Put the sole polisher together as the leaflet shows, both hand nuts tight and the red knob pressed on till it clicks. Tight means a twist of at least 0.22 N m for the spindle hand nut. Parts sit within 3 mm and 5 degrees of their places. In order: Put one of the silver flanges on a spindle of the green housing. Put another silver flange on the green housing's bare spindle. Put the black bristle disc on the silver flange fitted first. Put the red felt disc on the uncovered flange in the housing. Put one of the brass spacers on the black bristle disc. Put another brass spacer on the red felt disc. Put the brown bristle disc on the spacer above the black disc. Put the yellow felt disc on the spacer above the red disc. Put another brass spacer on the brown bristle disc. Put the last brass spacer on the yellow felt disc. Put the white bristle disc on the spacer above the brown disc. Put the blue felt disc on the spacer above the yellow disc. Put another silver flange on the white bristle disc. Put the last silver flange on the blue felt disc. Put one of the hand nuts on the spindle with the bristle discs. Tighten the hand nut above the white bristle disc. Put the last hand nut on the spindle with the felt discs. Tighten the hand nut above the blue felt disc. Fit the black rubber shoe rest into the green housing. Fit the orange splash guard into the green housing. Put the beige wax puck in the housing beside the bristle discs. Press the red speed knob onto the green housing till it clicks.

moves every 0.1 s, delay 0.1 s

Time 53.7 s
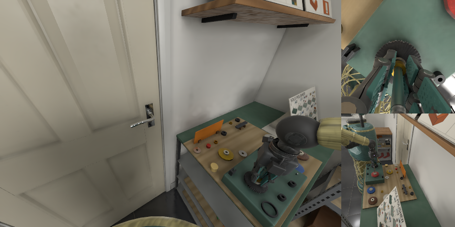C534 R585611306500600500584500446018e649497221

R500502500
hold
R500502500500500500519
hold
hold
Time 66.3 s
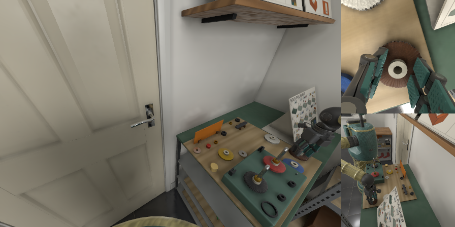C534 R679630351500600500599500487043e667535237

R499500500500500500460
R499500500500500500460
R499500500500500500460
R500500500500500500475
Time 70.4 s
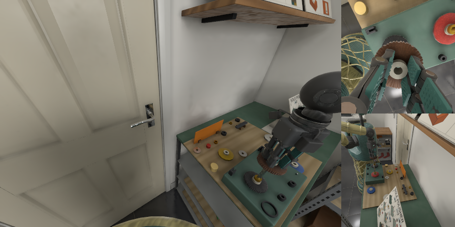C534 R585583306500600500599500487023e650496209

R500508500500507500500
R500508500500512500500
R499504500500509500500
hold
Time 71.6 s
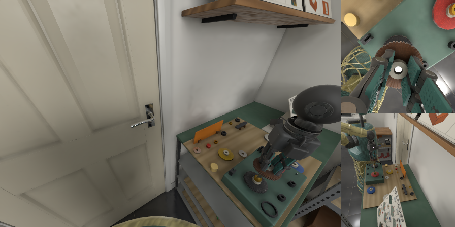C534 R585590306500600500589500455023e646493211

R499522500e502503510
R500526500e503505512
R500526500e503505512
R499519500e502504509
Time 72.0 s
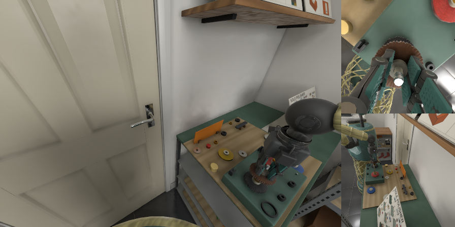C534 R585600306500600500585500447023e646493215

R499510500
hold
hold
R500501500500501500519
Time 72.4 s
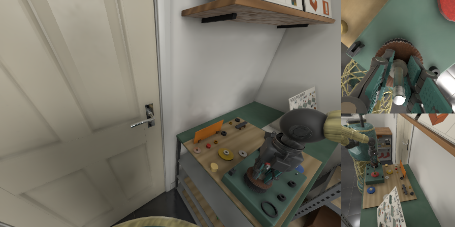C534 R585605306500600500585500447023e647494218

hold
hold
hold
R500498500
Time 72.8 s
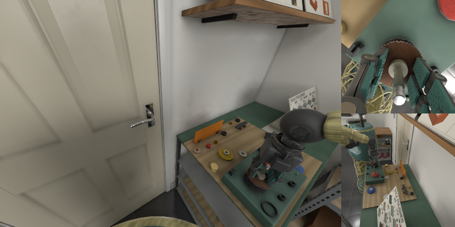C534 R585605306500600500584500446043e646494218

R499487501
R499473502e498496488
R499459505e497494486
R498453510e493491490
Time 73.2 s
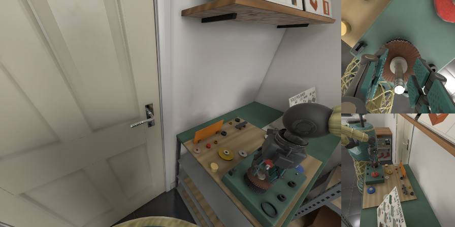C534 R585599306500600500584500446043e646493215

R495462522
R493479533
R492502542
R492521544e490502550
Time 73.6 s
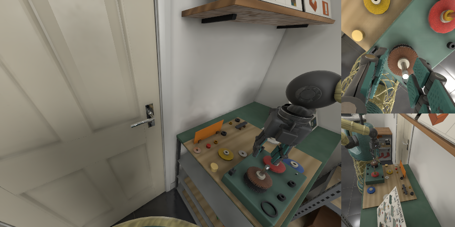C534 R583583315500600500584500446043e641489217

R492533542e493508552
R493539539e493511550
R494542535e493513548
R494545533e493515546
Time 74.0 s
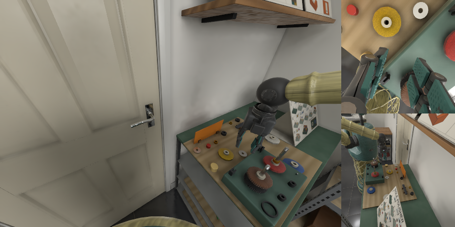C534 R580596334500600499584499446043e637491239

R494547530e493517545
R494547527e494519541
R496539520
R498528512
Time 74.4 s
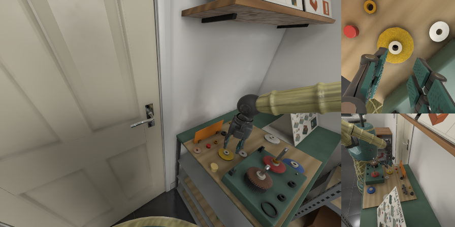C534 R577616347500600499584499446043e634498260

R499514504
R499505501
hold
R500500500
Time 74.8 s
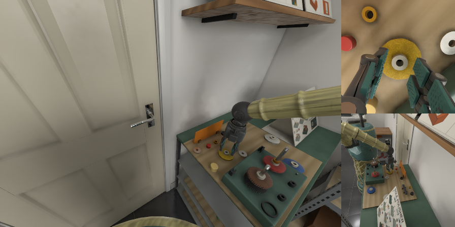C534 R576623350500600500584500446043e632501265

R501501500
R502506500500499501500
R502512500
R501514500500500500500
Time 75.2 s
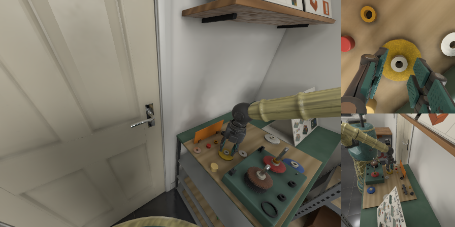C534 R577625350500600500585500447043e633502266

R500512500e501506506
R500507500
R500503500
R500501500
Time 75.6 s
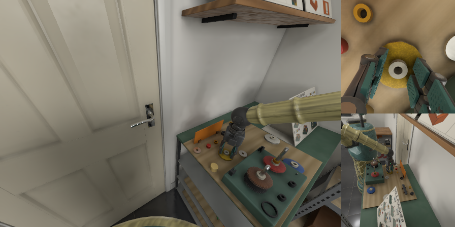C534 R577630350500600500585500447043e633504268

hold
R500500500500500500460
R500500500500500500460
R499500500500500500460
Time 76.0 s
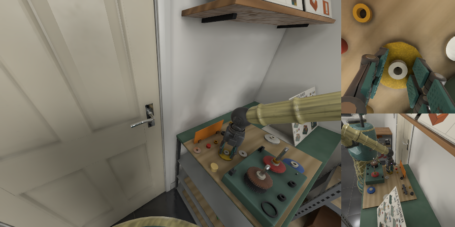C534 R577630350500600500585500447035e633504268

hold
R500500500
hold
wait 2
R502487499
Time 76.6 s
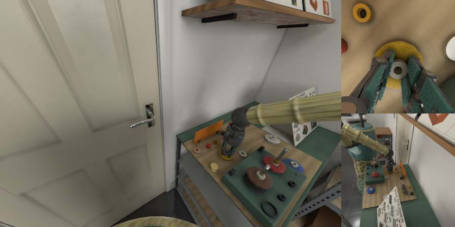C534 R577630350500600500585500447023e633504268

R505473497e504491483
R512460493e509488472
R519454490e511487465
R523452488e512487461
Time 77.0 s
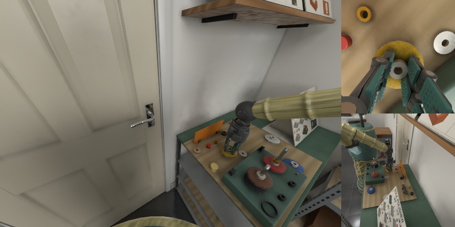C534 R580620349500600500585500447023e635501261

R525454487e512490461
R527454486e511491461
R529456485e510493462
R531458484e510496462
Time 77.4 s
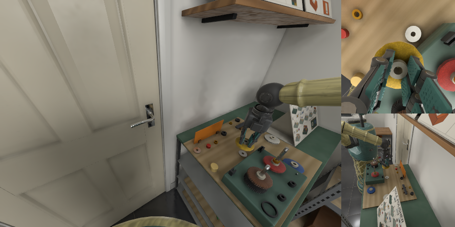C534 R591599343499600501585501447023e641496243

R532462484e510498464
R529474486e509500471
R523485489e507502480
R513494494
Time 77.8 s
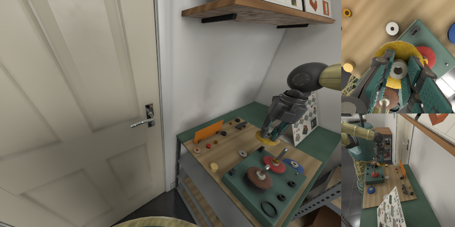C534 R605583337499600501585501447023e646495227

hold
hold
hold
R505500494
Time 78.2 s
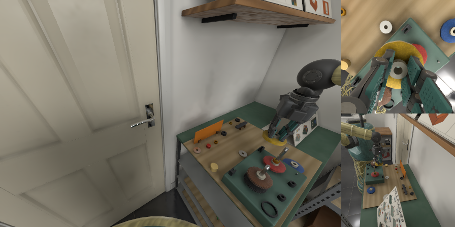C534 R608582335500600500585500447023e647496224

R510501488
R514502484
R516503483e509507481
R514503485e509508483
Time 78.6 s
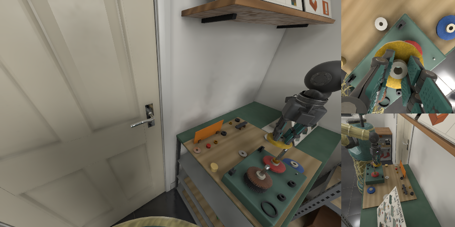C534 R612582331500600500585501447023e649497219

R511504488e506506487
R505505493e503504494
R501507498500499499500e503503500
R500508501500493499500e504505503
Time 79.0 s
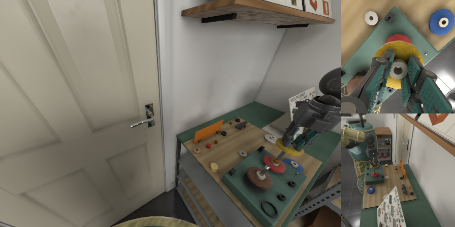C534 R617584325499600500585501447023e652500213

R499508501500488500500
R499505500500491500500
hold
R499500500
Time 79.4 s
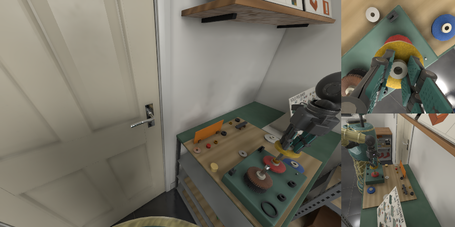C534 R617587325500600500590500457023e653502214

hold
R500501500500498500500
R500504500500491500500
R499507500500484500500
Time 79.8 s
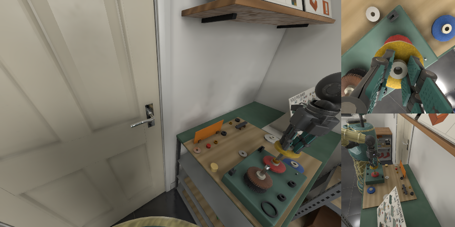C534 R617588325500600500591500459023e653502214

R500510500500481500500e509513503
R500511500500482500500e509513503
R500516500500489500500e506510504
R500521500e504507506
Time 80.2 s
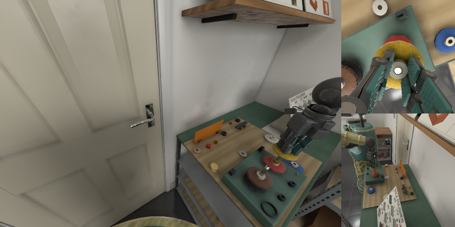C534 R617592325500600500599500484023e657507215

R499525500e504507507
R499526500e504508507
R500519500
R500509500
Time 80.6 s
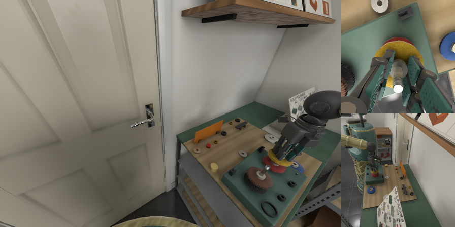C534 R617602325500600500599500487023e659510218

R499503500
hold
hold
R500501500500500500519
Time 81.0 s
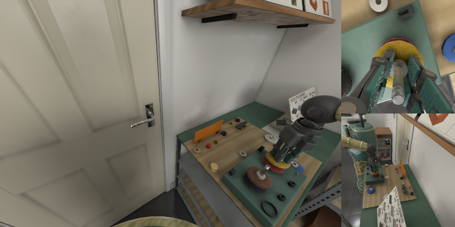C534 R617605325500600500599500487023e659510219

hold
hold
hold
R500498500
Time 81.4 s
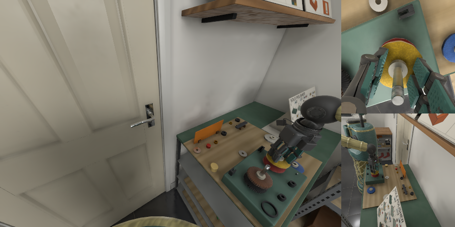C534 R617605325500600500599500487042e659510218

R500487500
R499474500
R499461500e495490491
R497455502e494489493
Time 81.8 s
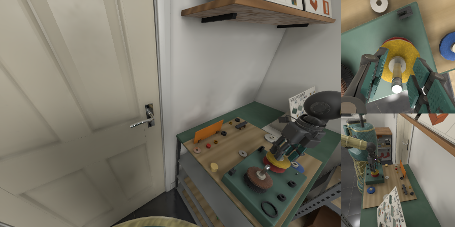C534 R617599325500600500599500487042e658508217

R490465510e490487506
R480478520499499500496e486486521
R470494530499497500500e484488536
R465506536500495500500e484491545
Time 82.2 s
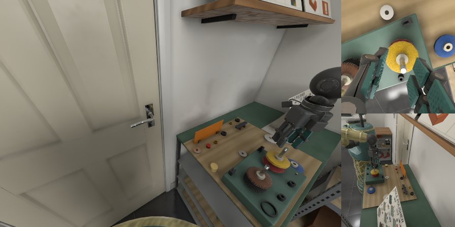C534 R613584330500600500599500488040e654503219

R464515537500495500500e484496549
R465520536500495500500e484500548
R465524534501494500500e484504547
R466526533501494500500e485506546
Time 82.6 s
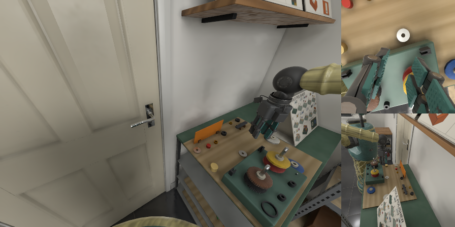C534 R597589345500600499600500495038e646500240

R468529533501494500500e485509546
R469533532501495501500e484512545
R470536530501495501500e484515543
R473538527501494500500e485518541
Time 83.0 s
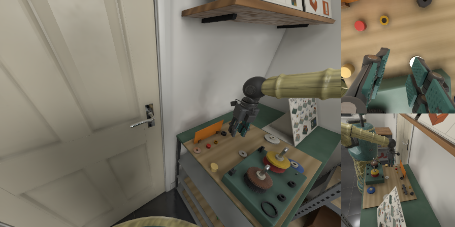C534 R583602359500600499600500504038e638504261

R476541524501494500500e487520538
R479542520501495500500e488521535
R486536514501497500500e492518526
R492528508
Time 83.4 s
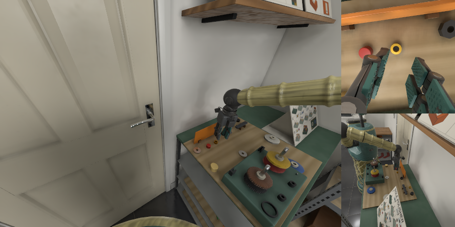C534 R572619370500600499599500512038e632513278

R497515503
hold
hold
R500500500
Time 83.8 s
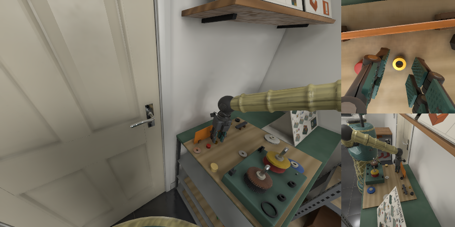C534 R570627372500600500599500513038e630516283

R500501500
R501507500
R502512500500499501500
R501513500
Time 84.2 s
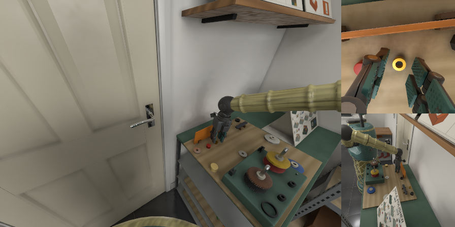C534 R571628372500600500599500513038e630517283

R501511500500500500500
R499506500
R499503500
hold
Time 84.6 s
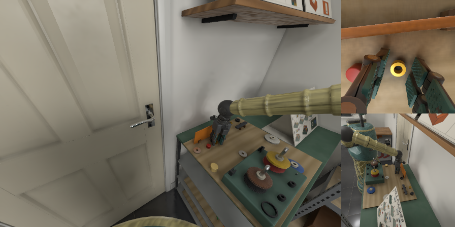C534 R571633372500600500599500514038e631519284

hold
R500500500500500500462
hold
hold
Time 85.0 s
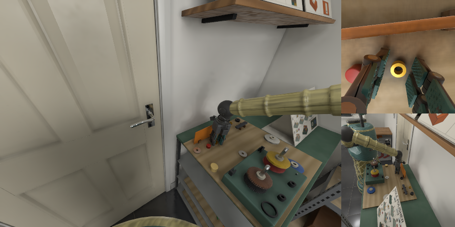C534 R571633372500600500599500514036e631519284

hold
hold
hold
R501490497e503497494
R502479492e505491487
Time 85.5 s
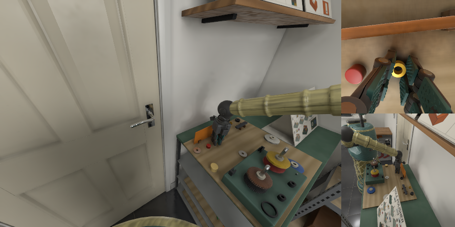C534 R571633372500600500599500514018e631519284

R504469480e509483476
R505464469e512478467
R507462463e514477461
R509464461e514479459
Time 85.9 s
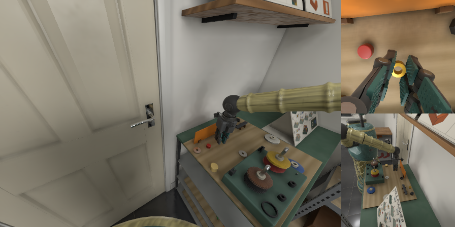C534 R573621364500600501599500514018e635512274

R509466459e514481457
R509466458e513483455
R509467458e513485454
R509468458e512488454
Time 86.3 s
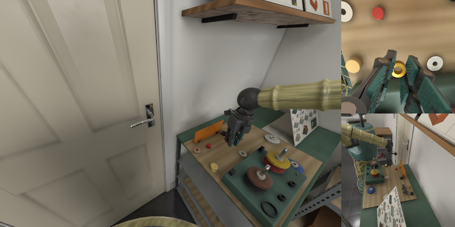C534 R577605346500600501599500514018e641503254

R509469457e512490452
R509470456e512493451
R510472455e511495450
R510476455e511499451
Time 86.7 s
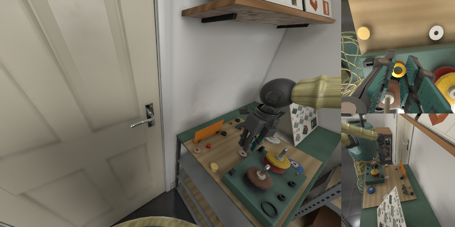C534 R581592327500600501599500514018e647498233

R508485463e509502460
R506494473e507504474
R503499486
hold
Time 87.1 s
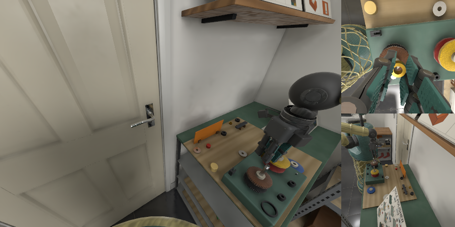C534 R584585311500600501599500514018e651499215

hold
R499500501
R499500500
R500501496
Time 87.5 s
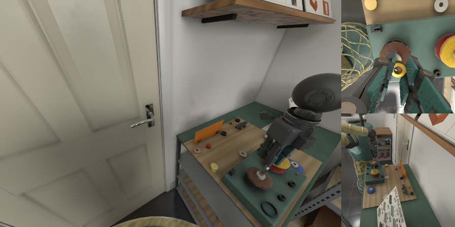C534 R585585310500600500599500514018e651499214

R500503492
R500504491
R500506492
R500507496
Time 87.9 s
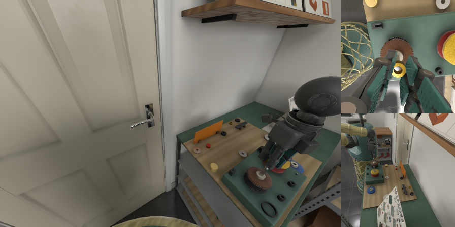C534 R585586307500600500599500513018e652500212

R500507499500501500500
R499508500500507500500
R499509500500514500500
R500509500500518500500e495495503
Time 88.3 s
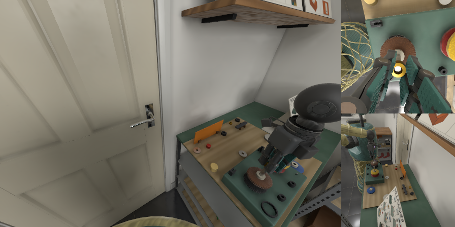C534 R585590306500600500600500509018e652500211

R500509501500520500500e495495503
R500510500500520500500e493493503
R499510500500518500500e494494503
R499515500500511500500e497498506
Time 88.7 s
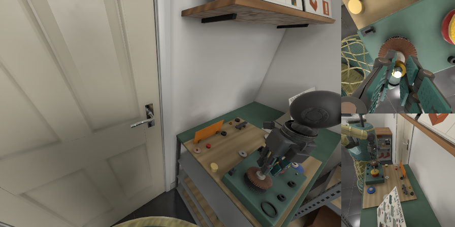C534 R585594306500600500598500480018e649497213

R500520500e501502509
R500518500e502503508
R500511500e501502505
R499504500e501501502
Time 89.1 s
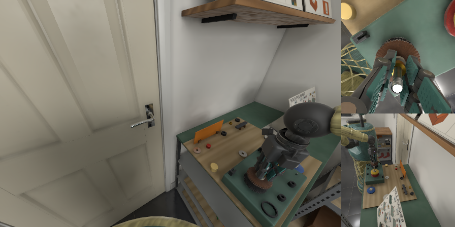C534 R585601306500600500595500470018e649497216

Re501501501
hold
R500502500500500500500
R500502500500500500519
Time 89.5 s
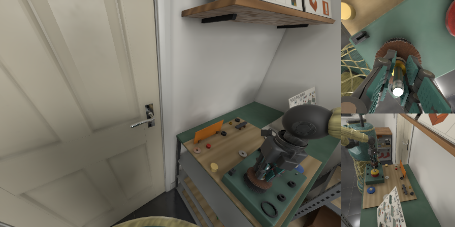C534 R585602306500600500595500470018e649497216

hold
hold
hold
R499497500
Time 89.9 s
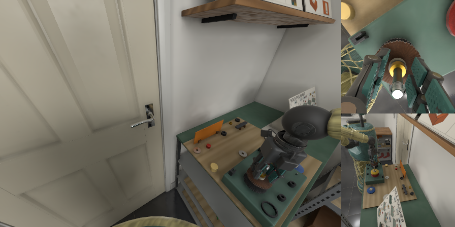C534 R585603306500600500595500470037e649497217

R500490502
R502482507
R505483521500499500500e497499508
R509489537500498500500e496501524
